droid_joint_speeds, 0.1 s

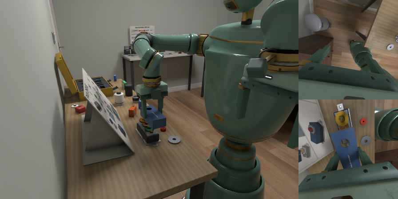R joints 104 20 -99 101 -116 99 -41, 452 -45 140, -1 0 -100, -100 -1 1, 55. L joints 0 122 17 123 148 -93 66, 370 347 275, 0 0 -100, 0 -100 0, 110. Torso joints 303. Base. Camera 717 570 476, -35 -86 -38, -92 38 -1

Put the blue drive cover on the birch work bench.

[-0.12, -0.66, 0.12, -0.56, -0.09, 0.12, 0.07, 0.60, -0.02, 0.00, 0.00, 0.00, -0.02, 0.01, 0.00, 0.00, 0.005, 0.000, 0.000, 0.00]
